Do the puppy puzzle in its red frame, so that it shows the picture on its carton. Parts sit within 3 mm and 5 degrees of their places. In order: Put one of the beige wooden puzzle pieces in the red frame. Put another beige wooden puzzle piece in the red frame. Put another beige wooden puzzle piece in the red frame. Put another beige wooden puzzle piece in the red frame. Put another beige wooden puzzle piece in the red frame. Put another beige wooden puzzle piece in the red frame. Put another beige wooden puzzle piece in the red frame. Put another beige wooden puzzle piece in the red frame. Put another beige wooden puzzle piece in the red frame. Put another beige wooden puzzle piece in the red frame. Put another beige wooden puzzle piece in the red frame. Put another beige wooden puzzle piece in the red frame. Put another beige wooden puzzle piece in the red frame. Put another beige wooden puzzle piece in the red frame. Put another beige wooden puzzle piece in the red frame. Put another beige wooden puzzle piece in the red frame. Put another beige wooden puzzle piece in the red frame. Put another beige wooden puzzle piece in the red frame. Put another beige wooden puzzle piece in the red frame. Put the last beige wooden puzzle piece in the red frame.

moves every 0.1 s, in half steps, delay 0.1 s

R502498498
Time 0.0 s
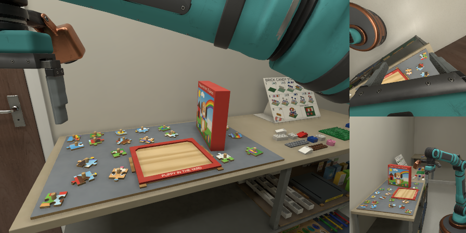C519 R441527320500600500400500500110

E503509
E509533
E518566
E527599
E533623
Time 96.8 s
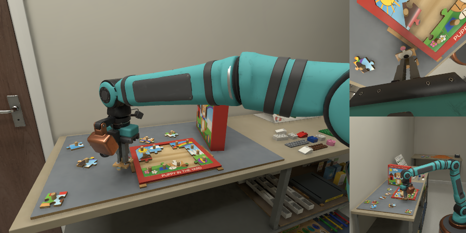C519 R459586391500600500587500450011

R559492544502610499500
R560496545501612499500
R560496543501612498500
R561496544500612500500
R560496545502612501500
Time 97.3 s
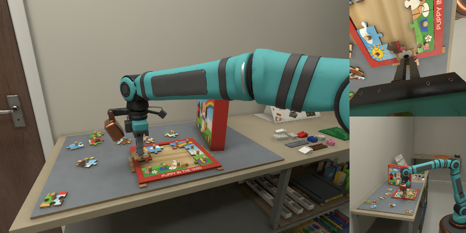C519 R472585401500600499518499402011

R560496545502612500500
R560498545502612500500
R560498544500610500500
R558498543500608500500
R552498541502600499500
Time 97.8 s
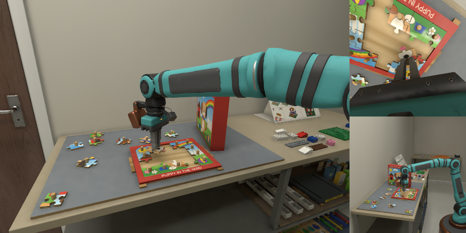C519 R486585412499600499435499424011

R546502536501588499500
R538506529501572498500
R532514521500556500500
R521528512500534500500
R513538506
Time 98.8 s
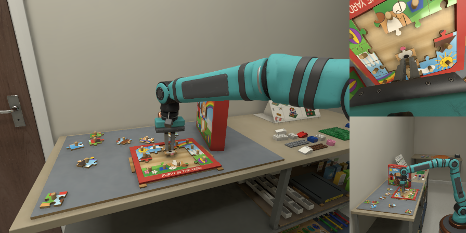C519 R496593420500600500402500479011

R502498500
R502502500
R502508498
R502514498
R502510498
hold
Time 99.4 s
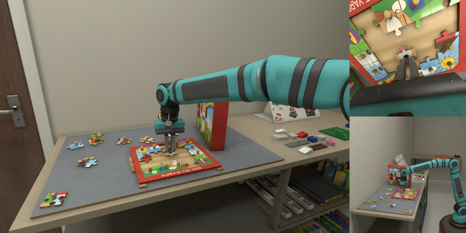C519 R496595420500600500402500479011

hold
R502498498500500500518
hold
hold
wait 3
R498474500
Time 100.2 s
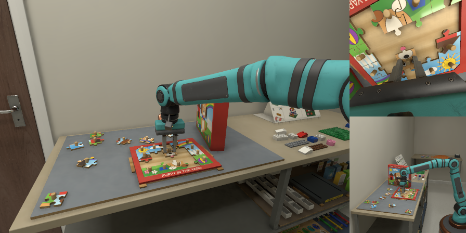C519 R496595421500600500402500479029

R491454502
R466454517502502500500
R438474531500504500500
R410492548500506500500
R396498556500508500500
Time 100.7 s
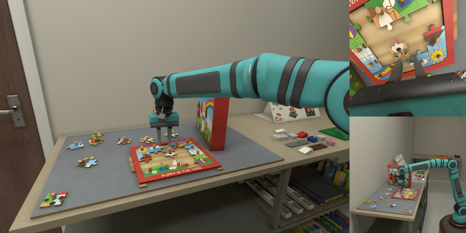C519 R486589426500600500402500481029

R391498558500508500500
R388498557500508500500
R387498558500508500500
R389496559502508500500
R393498555502508502500
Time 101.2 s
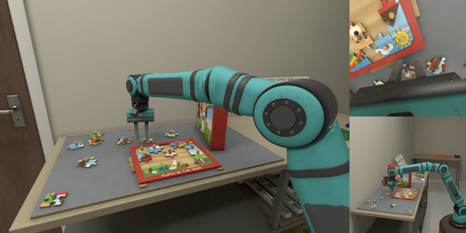C519 R460589440501600500401501487029

R400498551502506502500
R418498545500506502500
R436498535
R462496520
R483496506
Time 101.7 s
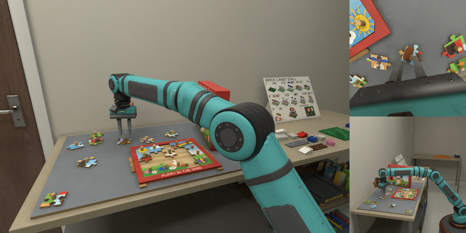C519 R442589449500600500400500491029

hold
hold
R502498498500502500500
hold
R502496498
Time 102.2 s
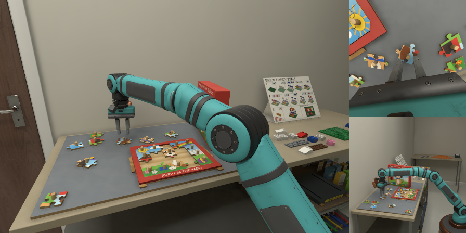C519 R441589450500600500400500492029

R502500498
R500520498
R500540498
R500542498
R502526498
hold
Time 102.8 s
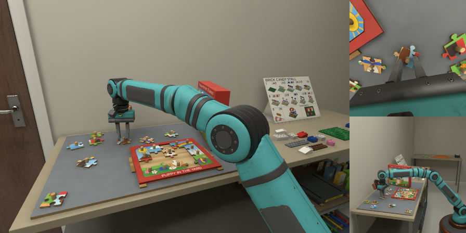C519 R441596450500600500400500492029

hold
R502496498
R502496498500500500472
hold
hold
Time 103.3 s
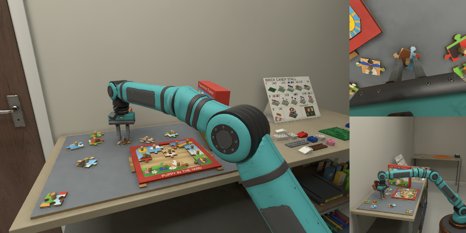C519 R441597450500600500400500492011

hold
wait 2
R504474496
R511450491502496500500
R532434473502482500500
R558438453500466500500
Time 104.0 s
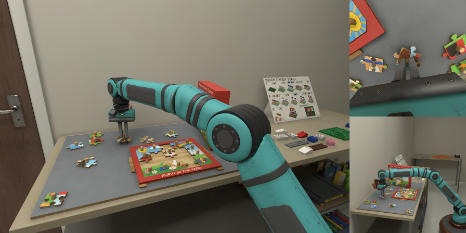C519 R443590448500600500401500488011

R587458432500450500500
R602478419500438500500
R612492410500432500500
R613496409500432500500
R609496413500434500500
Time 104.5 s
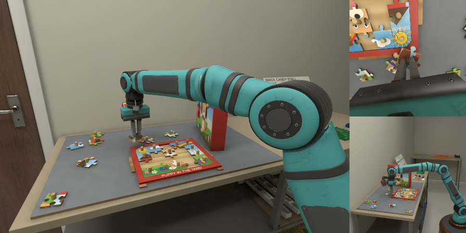C519 R465585431500600500417500444011

R602498419500438500500
R585504433498448499500
R564516448499460499500
R538532468499476498500
R520542483
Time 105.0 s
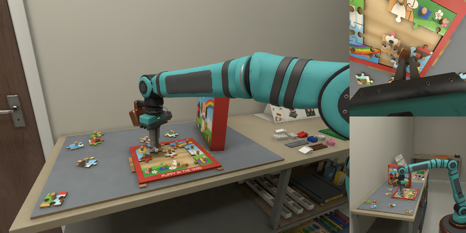C519 R483588417500600500444500417011

R508532494
hold
hold
hold
hold
R501498497
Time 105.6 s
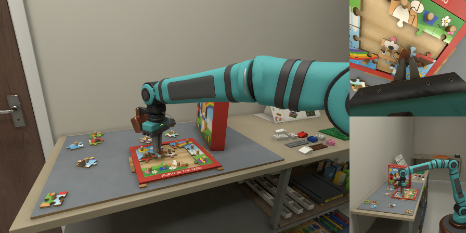C519 R484593416500600500445500417011

R502502496
R502508496
R503514498
R502510499
hold
hold
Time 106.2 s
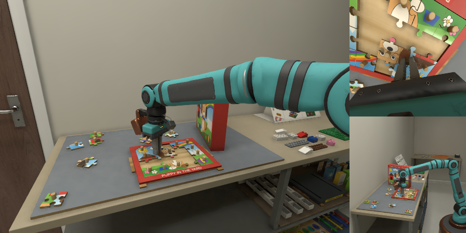C519 R484595416500600500445500417011

hold
R501498497501502502518
hold
hold
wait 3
R500474500
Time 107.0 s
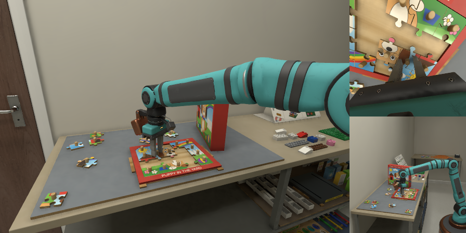C519 R484596416500600500444500417029

R492454503
R462452516501500502500
R427470528503502505500
R394488543506504508500
R378494549507506510500
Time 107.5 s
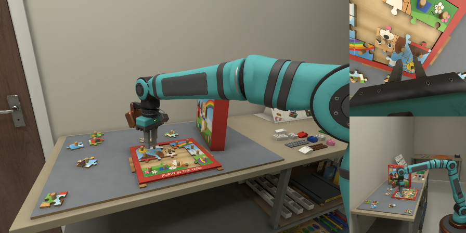C519 R472589421497600502443500418029

R373496552507506510500
R371498552508506511500
R371498554508504511500
R370496553508504511500
R370496553508506511500
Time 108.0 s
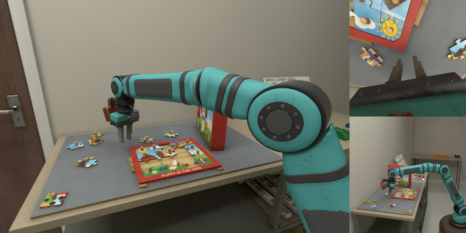C519 R442588433490599508440500420029

R371498552508506511500
R375498551509506511500
R384498546509504511500
R400496542508504509500
R423496532
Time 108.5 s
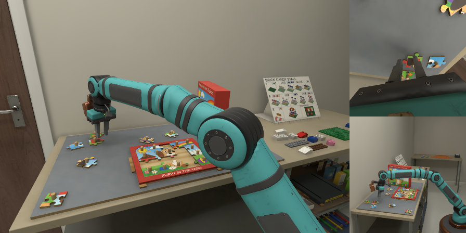C519 R414589445483598514436500423029

R453496518504502505500
hold
hold
hold
hold
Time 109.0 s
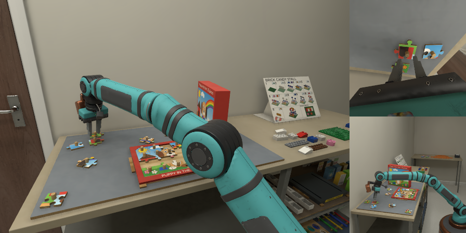C519 R408588447482597516436500423029

R502520499
R502540499
R502542499
R502526499
hold
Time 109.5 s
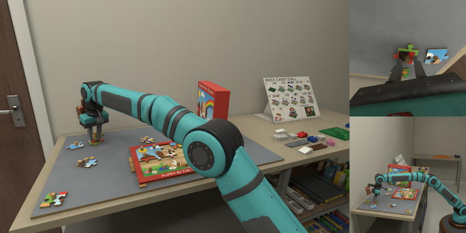C519 R408596447482597516436500423029

hold
hold
R503496497500500500472
hold
hold
hold
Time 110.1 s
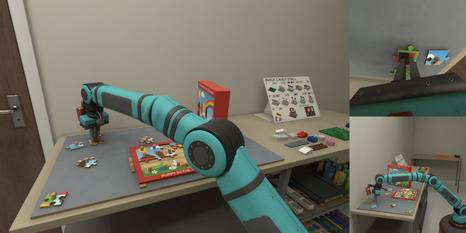C519 R408596447482597516436500423011

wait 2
R505474496
R511450491
R535436473500502500500
R564438454500504500500
R591458437500506500500
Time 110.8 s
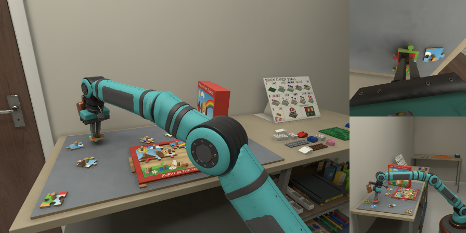C519 R413587443482597516435500424011

R607476424500508500500
R615492418500508500500
R619496414500508500500
R622496414500508500500
R623496414500508500500
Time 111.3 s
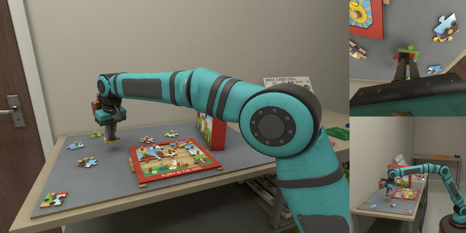C519 R439585426482597517430500428011

R621496413499508499500
R620496414499508499500
R616498418499508499500
R610498422500508500500
R594504434500508500500
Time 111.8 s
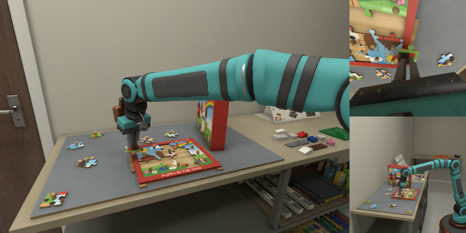C519 R465585407483597518426500433011

R572514447
R545530467
R523542483
R510534495
hold
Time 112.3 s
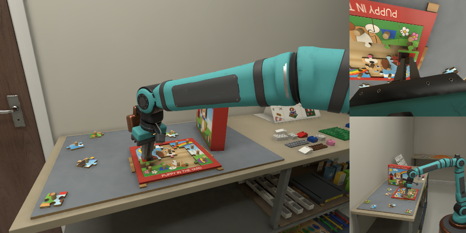C519 R475592400484597518424500435011

hold
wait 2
R503498497
R503502497500502500500
R503508497
R501512498
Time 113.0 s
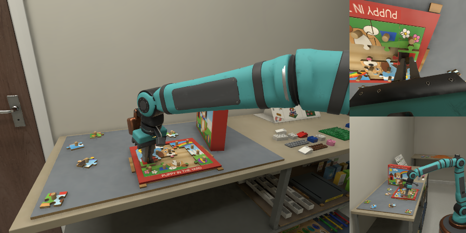C519 R476593400484597518424500435011

R501510498
hold
hold
R501494498500496500500
R501484498500494500500
R501482498
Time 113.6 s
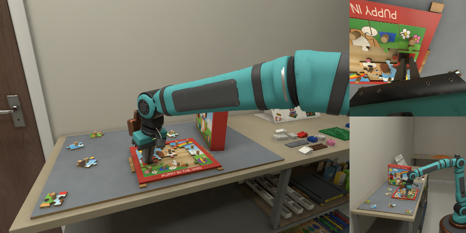C519 R476594400484597518425500434011

hold
hold
hold
R503500497504500504500
R503502497509500508500
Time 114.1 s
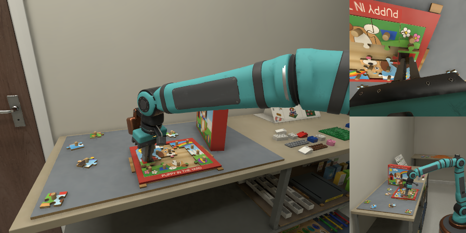C519 R476592400483597519426500433011

R503508497
R503512497
R501512499
hold
hold
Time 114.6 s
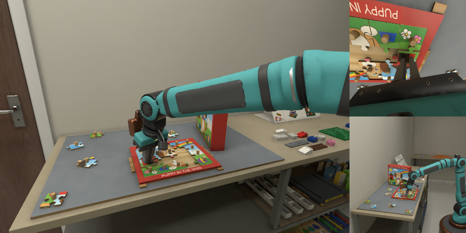C519 R476594400480595522426500433011

R500494497503498503500
R499486499504496504500
R500484500504496504500
hold
R501494499501500501500
hold
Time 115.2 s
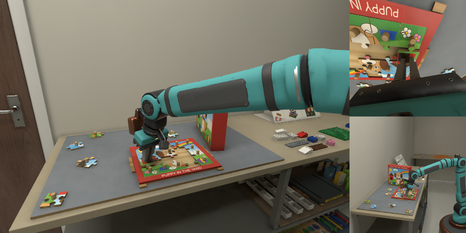C519 R475592400478595524427500432011

hold
R503498497504500504500
R504502496507500507500
R504508496
R503514497
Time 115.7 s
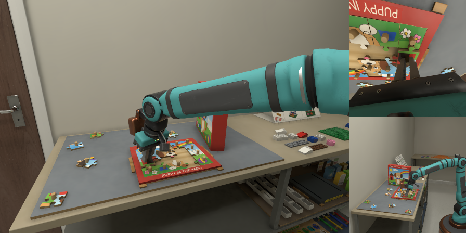C519 R476593399475593527427500432011

hold
R501508499
hold
hold
R501494499507496504500
R500486500512494508500
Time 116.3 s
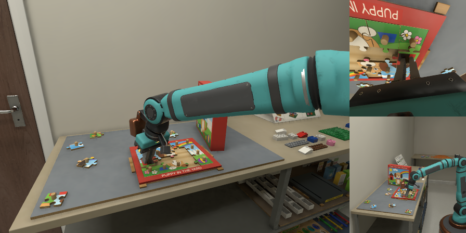C519 R476594400474592528427500432011

R500484500510494510500
R501488499
hold
hold
R503498497503500503500
R504502496506500506500
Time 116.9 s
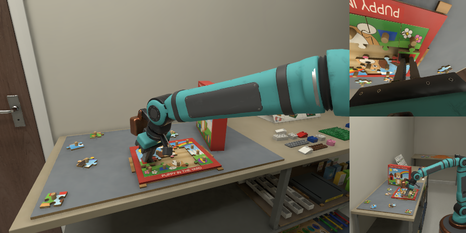C519 R475592400469590531429500430011

R504508496
R503514497
hold
R501508499
hold
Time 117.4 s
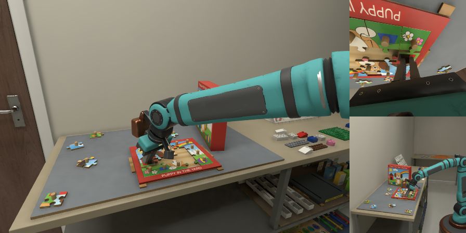C519 R476594400467588533429499430011

hold
R501494499506496503500
R500486500510494507500
R500484500510494507500
hold
hold
